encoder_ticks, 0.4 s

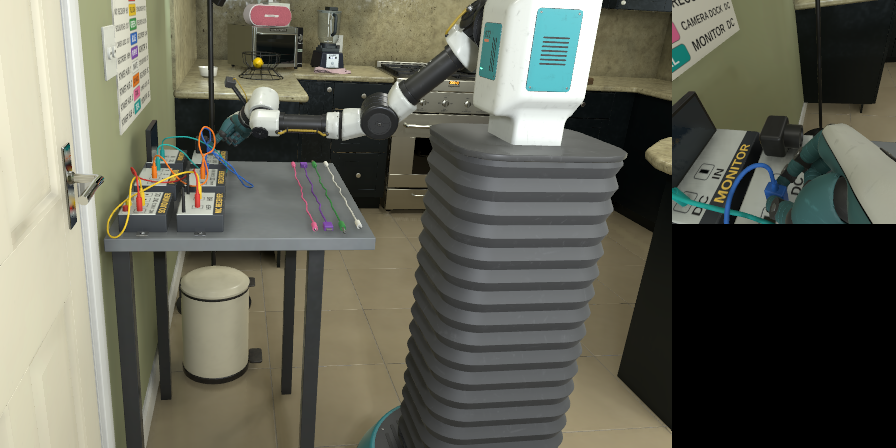R joints 37 19 51 -25 -50 114, 647 -518 940, 69 -2 -72, -7 -100 -4, 0, tips 17 36 123, 16 57 125, 7 45 63, -10 43 56, -22 42 51. Torso joints 415. Base. Camera 589 1214 1338, -17 -92 -34, -99 16 6
2467,2264,2623,1762,1480,3345,0,17,36,123,16,57,125,7,45,63,-10,43,56,-22,42,51,415,0,0,2048

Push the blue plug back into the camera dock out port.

2494,2248,2581,1734,1492,3360,0,19,63,111,22,31,111,7,45,63,-10,43,56,-21,42,51,415,0,0,2048
